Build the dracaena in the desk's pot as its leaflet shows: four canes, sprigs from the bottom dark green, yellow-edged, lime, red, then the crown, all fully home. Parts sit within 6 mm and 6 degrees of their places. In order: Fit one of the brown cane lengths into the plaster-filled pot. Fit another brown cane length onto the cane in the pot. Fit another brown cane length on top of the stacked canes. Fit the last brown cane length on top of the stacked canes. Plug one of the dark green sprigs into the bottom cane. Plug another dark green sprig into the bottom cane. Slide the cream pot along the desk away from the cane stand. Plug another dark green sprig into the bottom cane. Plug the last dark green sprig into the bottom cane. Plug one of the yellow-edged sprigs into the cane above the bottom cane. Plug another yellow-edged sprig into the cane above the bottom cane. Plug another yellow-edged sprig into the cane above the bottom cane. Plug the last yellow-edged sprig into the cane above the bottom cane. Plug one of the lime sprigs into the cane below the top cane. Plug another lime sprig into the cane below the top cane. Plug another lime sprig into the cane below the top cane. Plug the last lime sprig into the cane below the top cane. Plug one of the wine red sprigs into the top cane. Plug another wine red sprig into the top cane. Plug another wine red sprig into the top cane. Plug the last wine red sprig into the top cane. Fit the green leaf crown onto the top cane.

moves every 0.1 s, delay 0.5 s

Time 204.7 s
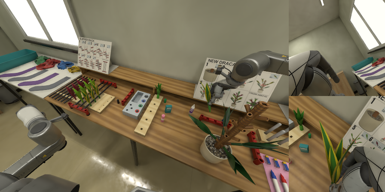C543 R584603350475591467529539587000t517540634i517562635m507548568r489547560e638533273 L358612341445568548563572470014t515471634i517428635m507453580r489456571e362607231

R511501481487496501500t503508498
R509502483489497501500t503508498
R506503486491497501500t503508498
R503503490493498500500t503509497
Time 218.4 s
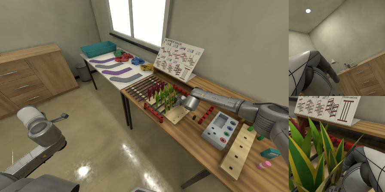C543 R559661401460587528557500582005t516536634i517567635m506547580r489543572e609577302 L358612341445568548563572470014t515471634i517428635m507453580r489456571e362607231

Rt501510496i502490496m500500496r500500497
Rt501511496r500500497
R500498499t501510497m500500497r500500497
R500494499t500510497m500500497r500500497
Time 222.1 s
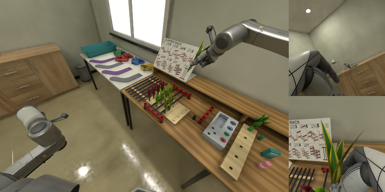C543 R571575402445576535578532555000t517540634i517561635m507548568r489547560e622532294 L358611341445568548563572470014t515471634i517428635m507453580r489456571e362607231

Rt500509497 B485458470
Rt500509497 B483452465
Rt500509497 B481447461
Rt500509497 B479443458
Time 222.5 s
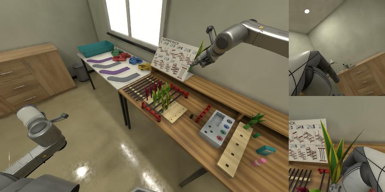C543 R571575401445576534578531554000t517540634i517561635m507548568r489547560e624532293 L359612340445569548563571470014t515471634i517428635m507453580r489456571e363607230

Rt500509497 B478439455
Rt500509497 B477436453
Rt500509497 B476434451
Rt500509497 B475433450
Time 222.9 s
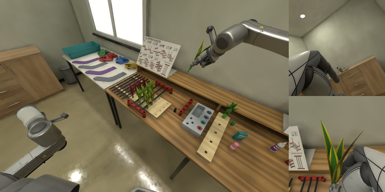C543 R571575401445576535578531554000t517540634i517561635m507548568r489547560e623532294 L359612340445568548563572470014t515471634i517428635m507453580r489456571e362607230

Rt500509497 B475434451
Rt500509497 B476435452
Rt500509497 B477436453
Rt500509497 B478440456
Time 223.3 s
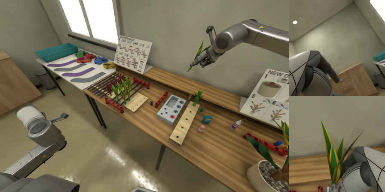C543 R571575402445576535578531555000t517540634i517561635m507548568r489547560e622532294 L359611340445568548563572470014t515471634i517428635m507453580r489456571e362607231

Rt500509497 B480444459
Rt500509497 B482449462
Rt500509497 B484454466
Rt500509497 B486461472
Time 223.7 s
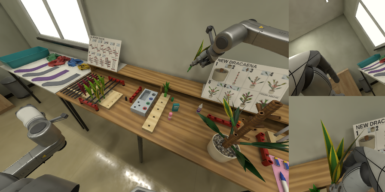C543 R570575402445576535578532555000t517540634i517561635m507548568r489547560e622532294 L358611341445568548563572470014t515471634i517428635m507453580r489456571e361607231

Rt500509497 B489468477
Rt500509497 B492476482
Rt500509497 B495484487
Rt500509497 B497492494
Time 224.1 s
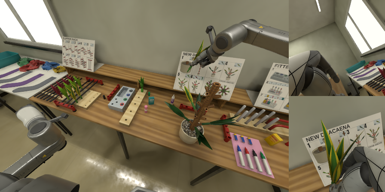C543 R570575402445576535578532555000t517540634i517561635m507548568r489547560e621532295 L358611341445568548563572470014t515471634i517428635m507453580r489456571e361607231

Rt500509497
Rt500509497
Rt500509497
Rt500508497
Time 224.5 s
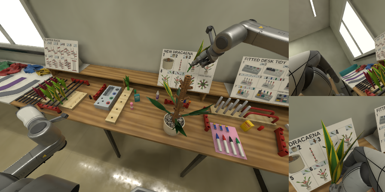C543 R570575402445576535577532555000t517540634i517561635m507548568r489547560e621532295 L358611341445568548563572470014t515471634i517428635m507453580r489456571e361607232

Rt500508497
Rt500509497
Rt500509497
Rt500509497
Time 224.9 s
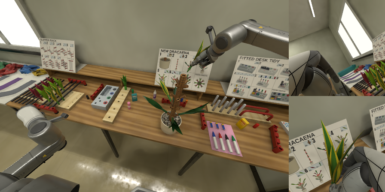C543 R571575402445576535578532555000t517540634i517561635m507548568r489547560e622532295 L358612341445568548563572470014t515471634i517428635m507453580r489456571e362607231

Rt499509497
Rt499509497
R501501497499500501500t499509497
R500503494498501501500t499509497
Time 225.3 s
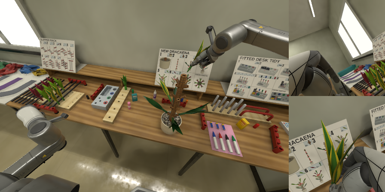C543 R571575402445576535578531555000t517540633i517561635m507548568r489547560e622532295 L358611341445568548563572470014t515471634i517428635m507453580r489456571e362607231

R499506490497501502500t499509497
R499510485495502504500t499509497
R499515480492503505500t499509497i502491496
R497519475490503506500t499509497
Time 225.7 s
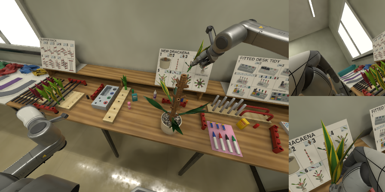C543 R571575402445576534578532555000t517540633i517561635m507548568r489547560e622532294 L358612341445568548563572470014t515471634i517428635m507453580r489456571e362607231

R496522471488504507500t499509498
R496525468486504508500t499509498i501491497
R496526466485504509500t499509497
R496527465485505509500t499509497
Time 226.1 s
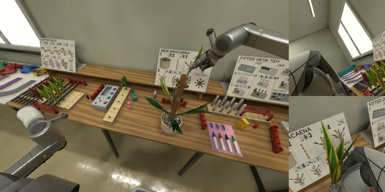C543 R570579397442576531578538550000t517540633i517561635m507548568r489547560e623533293 L358612341445568548563572470014t515471634i517428635m507453580r489456571e362607231

R495526468486505508500t499509497
R494523472487504507500t499509497
R493520478489503506500t499509497
R492517484491503505500t499509497
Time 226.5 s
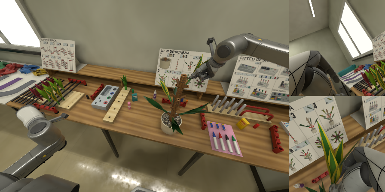C543 R568589385436574521575555537000t517540634i518561635m507548568r489547560e627536291 L358612341445568548563572470014t515471634i517428635m507453580r489456571e362607231

R493513490493502504500t499509497
R495508494496501503500t499509497
R496504497498500502500t499509497
Rt499509497
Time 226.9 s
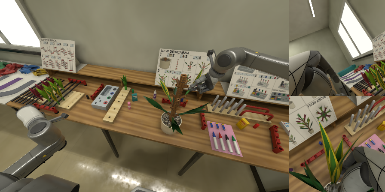C543 R565600372429569513570569520000t517540634i517561635m507548568r489547560e630542288 L358611341445568548563572470014t515471634i517428635m507453580r489456571e362607231

R500499499t499509497
Rt499509497
Rt499509497
R500500498500501500500t499509497
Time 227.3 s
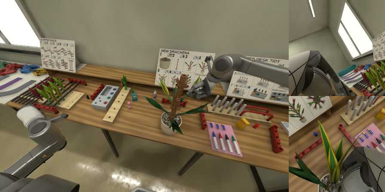C543 R562605368425566509567574512000t517540634i517561635m507548568r489547560e630546288 L358612341445568548563572470014t515471634i517428635m507453580r489456571e362607231

R498501497500501501500t499509497
R497503497t499509497
R497503497500500501500t499509497
R497503496t499509497
R497503496t499509497
R496504495t499509497
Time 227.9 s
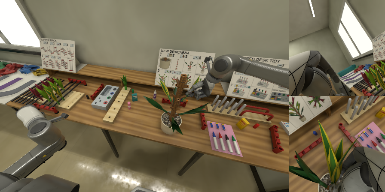C543 R561605368425566509566574511000t517540634i517561635m507548568r489547560e630547288 L358611341445568548563572470014t515471634i517428635m507453580r489456571e362607231

R494505495t499509497
R494505495t499509497
R495505496t499509497
R497503496t499509497
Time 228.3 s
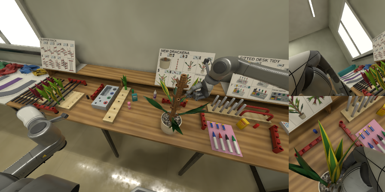C543 R559607367424565509565575511000t517540634i517561635m507548568r489547560e630548288 L358611341445568548563572470014t515471634i517428635m507453580r489456571e362607231

Rt499509497
Rt499509497
Rt499509497
Rt499509497
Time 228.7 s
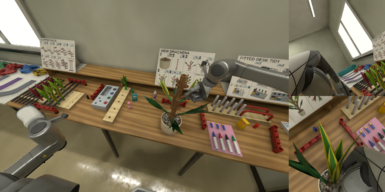C543 R557609365424565509565575511000t517540634i517561635m507548568r489547560e629549289 L358612341445568548563572470014t515471634i517428635m507453580r489456571e362607231

Rt499509497
Rt499508497
Rt500504499i501496499
Rt500500501i500501500
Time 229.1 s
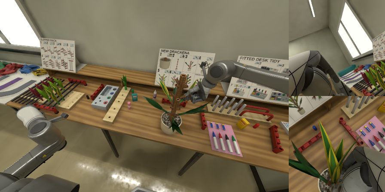C543 R556610365424565509565575511000t517540634i517561635m507548568r489547560e629549289 L358611341445568548563572470014t515471634i517428635m507453580r489456571e362607231

Rt500499500
hold
Rt500499499i500500499
Rt500498500i500501500
Rt499494500i499506500m500500501r500499501
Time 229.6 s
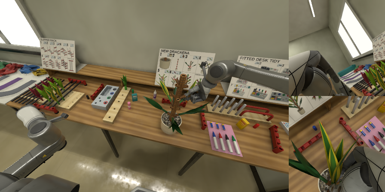C543 R556610365424565509565575511000t517539634i518562635m507548568r489547560e629549289 L358611341445568548563572470014t515471634i517428635m507453580r489456571e362607231

Rt499492500i499509500m500499505r500498505
Ri499507500m500499504r500497507
Rm500499508r500498507
Ri500501501m500500505r500499506
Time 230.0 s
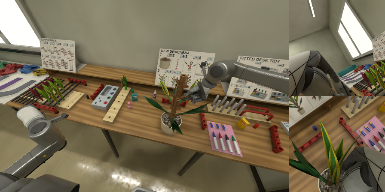C543 R556610365424565509565575511002t517538634i517563634m507548568r489547560e629549289 L358611341445568548563572470014t515471634i517428635m507453580r489456571e362607231

Rm500501504
R503498498m500500502
R506495496m499500502r500500501
R510492495m499500502
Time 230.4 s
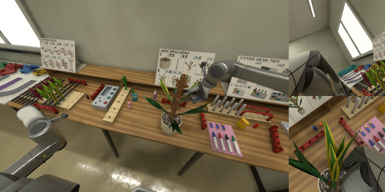C543 R556610365424565509565575511013t515530634i516572635m507547572r489544566e629549289 L358611341445568548563572470014t515471634i517428635m507453580r489456571e362607231

R511490494m500500502
R512489494m500500502
R512489494
R511487492500499498500
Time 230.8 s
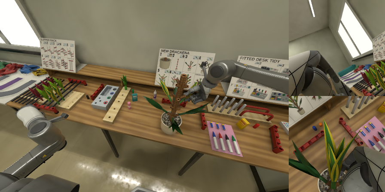C543 R557610365424565509565575511014t515530634i517573636m507547577r489544571e630549288 L358612341445568548563572470014t515471634i517428635m507453580r489456571e362607231

R510484489501498497500
R504479482503496496500
R498476474505495497500e509480484
R488475467506494498500
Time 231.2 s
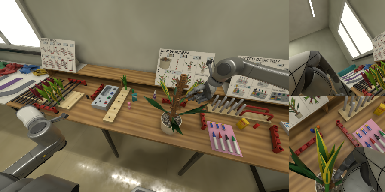C543 R562606363424565509565575511014t515530634i517573636m507547580r489544571e632547285 L358611341445568548563572470014t515471634i517428635m507453580r489456571e362607231

R479476463506493500500
R471480463507493500500
R465485466507492501500
R461488470507492501500
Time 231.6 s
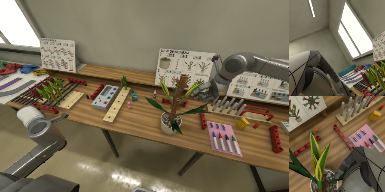C543 R564598357427568508568571516014t515530634i517573636m507547580r489544571e635542280 L358611341445568548563572470014t515471634i517428635m507453580r489456571e362607231

R458491472507492500500
R457492474507492500500
R459492476507492500500
R466493478506494500500
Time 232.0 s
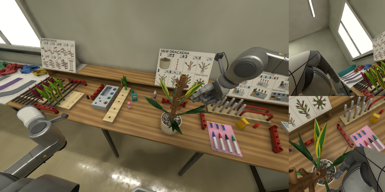C543 R554590342427568509567568530014t515530634i517573636m507547580r489544571e639535274 L358612341445568548563572470014t515471634i517428635m507453580r489456571e362607231

R473493481504496500500e486493517
R481494485503497501500e490493511
R487495489502497501500
R494497493
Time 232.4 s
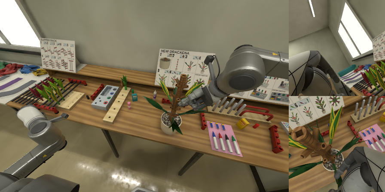C543 R536586331426567508563564544014t515530634i517573636m507547580r489544571e636533278 L358612341445568548563572470014t515471634i517428635m507453580r489456571e362608231

R498499496
hold
hold
hold
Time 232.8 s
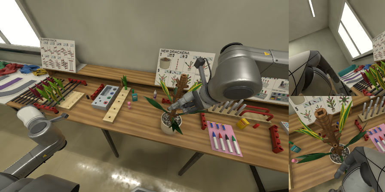C543 R526583324426567508560561552014t515530634i517573636m507547580r489544571e630530285 L358612341445568548563572470014t515471634i517428635m507453580r489456571e362607231

B500502500
B501507501
B502514503
B502522504
B502529505
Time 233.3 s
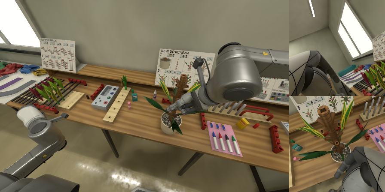C543 R524583323426566507559561553014t515530634i517573636m507547580r489544571e629529287 L358612341445568548563572470014t515471634i517428635m507453580r489456571e362607231

B503535506
B504541507
B505547508
B505552509
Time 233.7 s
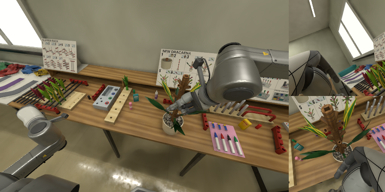C543 R524583323425566507559561553014t515530634i517573636m507547580r489544571e629529286 L358611341445568548563572470014t515471634i517428635m507453580r489456571e362607232

B505556510
B505560511
B506564511
B506567511
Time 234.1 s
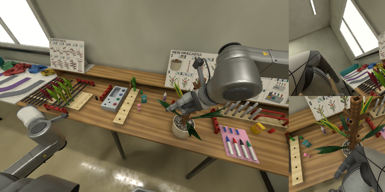C543 R524583323425566507559561553014t515530634i517573636m507547580r489544571e631529286 L358611341445568548563572470014t515471634i517428635m507453580r489456571e364607231

B506569512
B506569512
B506569512
B506569512
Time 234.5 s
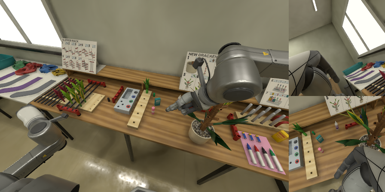C543 R524583323426566507559561553014t515530634i517573636m507547580r489544571e632529285 L358611341445568548563572470014t515471634i517428635m507453580r489456571e365607231

B506568512
B506566512
B506563511
B505559510
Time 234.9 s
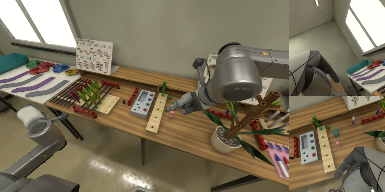C543 R524583323426567507559561553014t515530634i517573636m507547580r489544571e633529285 L359612341445568548563572470014t515471634i517428635m507453580r489456571e366607231

B505555510
B505551509
B504546508
B504540507
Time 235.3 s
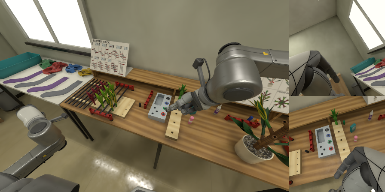C543 R524583323426567507559561553014t515530634i517573636m507547580r489544571e633529285 L359612341445568548563572470014t515471634i517428635m507453580r489456571e366607231

B503533506
B503526505
B502520503
B501513502
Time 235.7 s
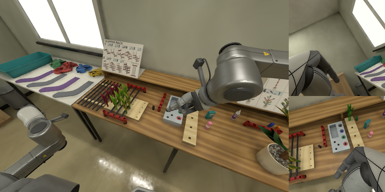C543 R525583323426567507559561553014t515530634i517573636m507547580r489544571e632529285 L359612341445568548563572470014t515471634i517428635m507453580r489456571e365607231

hold
hold
hold
hold
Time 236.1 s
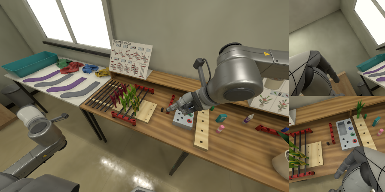C543 R525583323426567507559561553014t515530634i517573636m507547580r489544571e631529285 L359612341445568548563572470014t515471634i517428635m507453580r489456571e364607231

hold
hold
hold
hold
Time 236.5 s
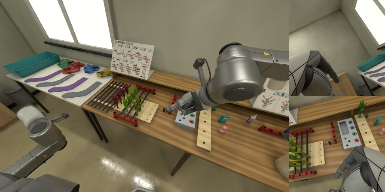C543 R525583323426566507559561553014t515530634i517573636m507547580r489544571e629529286 L359611341445568548563572470014t515471634i517428635m507453580r489456571e362607232

hold
R500503503501499500500
R498508508502498499500
R497514514503496498500
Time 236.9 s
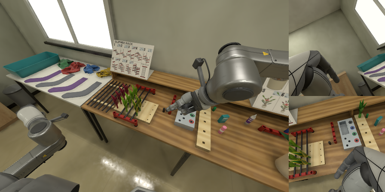C543 R524583323426567507559561553014t515530634i517573636m507547580r489544571e629529287 L358612341445568548563572470014t515471634i517428635m507453580r489456571e362607231

R496519520504495498500
R494525526507494498500
R493531532508493497500
R490534535509491496500
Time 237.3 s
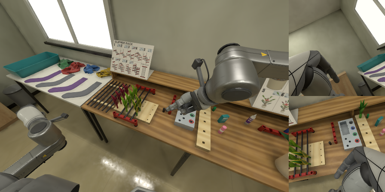C543 R524584324426567507559560554014t515530634i517573636m507547580r489544571e629530287 L358612341445568548563572470014t515471634i517428635m507453580r489456571e362607232

R488536537511491495500
R487536537512491494500
R486535538512491494500e478519520
R486535538511490494500
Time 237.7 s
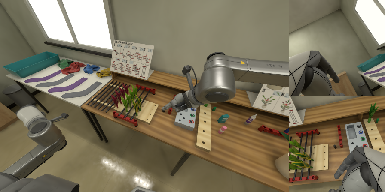C543 R521594334428569505556554563014t515530634i517573636m507547580r489544571e626536292 L358612341445568548563572470014t515471634i517428635m507453580r489456571e362607231

R486535538511490494500
R487535538511490494500
R487535539511490494500
R486535538511490494500
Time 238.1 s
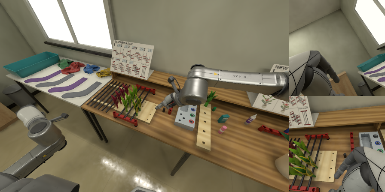C543 R516610350433574505550540577014t515530634i517573636m507547580r489544571e619546299 L358612341445568548563572470014t515471634i517428635m507453580r489456571e362607231

R484535537510491495500
R483534533510491496500
R483532529509492497500
R484528522508493497500
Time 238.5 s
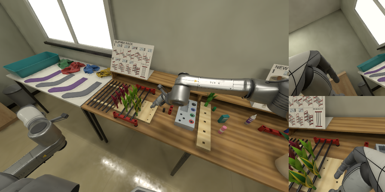C543 R510625367439579506539524589014t515530634i517573636m507547580r489544571e609554307 L359612341445568548563572470014t515471634i517428635m507453580r489456571e362607231

R485522515506494498500
R489516508505496499500
R492510504
R496504501502500500500
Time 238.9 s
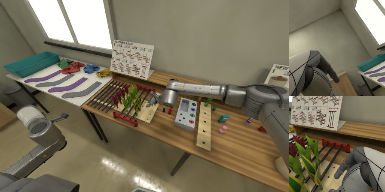C543 R504641383444582508526509596014t515530634i517573636m507547580r489544571e597564313 L359612341445568548563572470014t515471634i517428635m507453580r489456571e362607231

R499500500
hold
hold
hold
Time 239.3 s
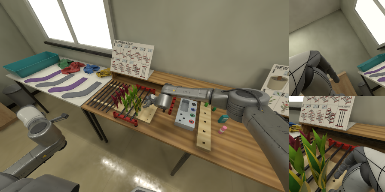C543 R498650389445583510518501598014t515530634i517573636m507547580r489544571e587571315 L359612341445568548563572470014t515471634i517428635m507453580r489456571e362607231

hold
R498503499t500502501i499496500
R495508500t500501500i500497499
R492511501t501506499i501492498m500500498r500500498
R491512501500499501500t500502500i500499500m500500501r500499500
R491512500t500502500i500498500m500500501r500499500
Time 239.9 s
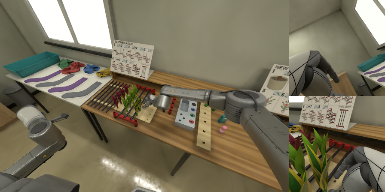C543 R497651390445583511519500598014t515530634i517573636m507547580r489544571e586572315 L359612341445568548563572470014t515471634i517428635m507453580r489456571e362607231

R492512500t500505499i500495499m500500498r500500499
R493511500t500499500i499500500m500501500r500501500
R494509500i499503501m500500501
R497505500
